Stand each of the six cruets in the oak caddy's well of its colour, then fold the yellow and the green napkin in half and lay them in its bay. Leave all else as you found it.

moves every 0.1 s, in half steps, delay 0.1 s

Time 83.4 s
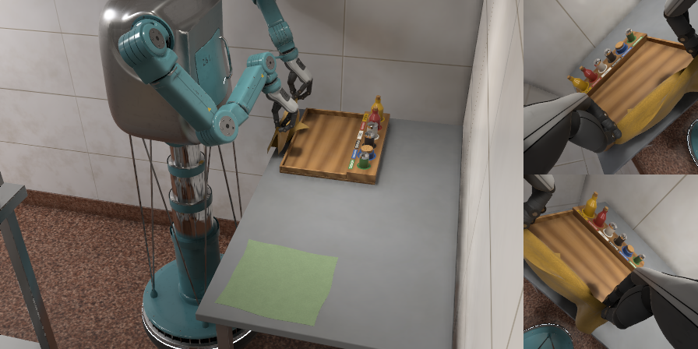C535 R507766689475597507593526473000t513540623i520550626m503552624e462725628 L521766738475597507407474527000t511453620i520457623m504442625e486687806

R563536478e546462478 L563536480
R571526477e550456483 L571526477
R573524478e547454492 L573522478
R573524478500500498500e545456499 L571524479500500498500
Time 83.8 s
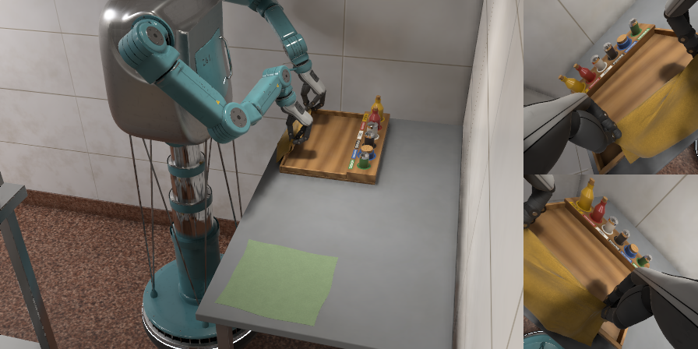C535 R519772685475596507593526473000t513540623i520550626m503552624e472716625 L533772734475596507407474527000t511453620i520457623m504442625e491695798

R571526479499500496500e538460506 L569528479499500496500
R567528479499502494500e526470515 L567530479499500494500
R563530480498502492500 L564530482498500492500
R554528484 L554528484
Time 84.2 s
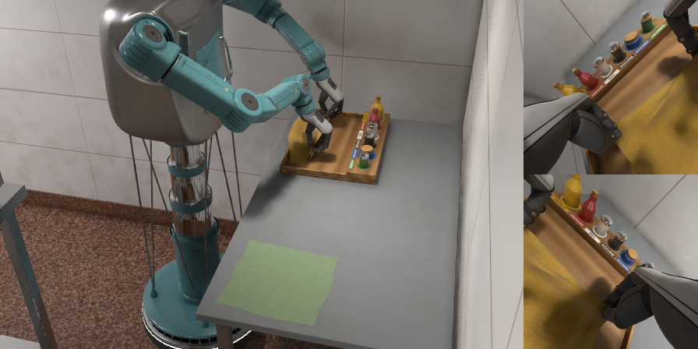C535 R536778680478597506593523472000t513540623i520550626m503552624e478709628 L549778730478597507407477528000t511453620i520457623m504442625e497702790

R543522489499500496500 L542522487499500494500
R523512495501498496500 L523512493
R508504498
R500500498500500498500 L500500500
